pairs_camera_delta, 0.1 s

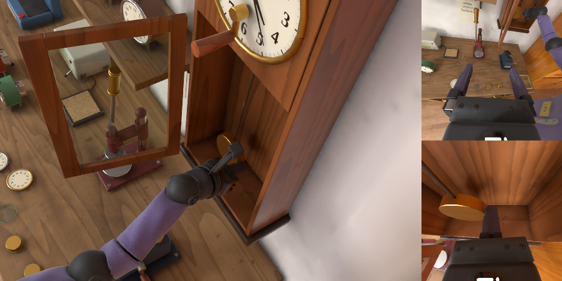R 65 59 1015, 66 -20 72, 63 67 -39, 0. L -604 -16 848, 83 -7 56, 43 72 -55, 68. Camera 1229, 9 -56 -82

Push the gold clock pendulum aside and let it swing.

R: position x=-12 y=-17 z=+9 rotation rx=+0.0 ry=+0.0 rz=+0.0 | L: position x=+0 y=+0 z=+0 rotation rx=+0.0 ry=+0.1 rz=+0.0
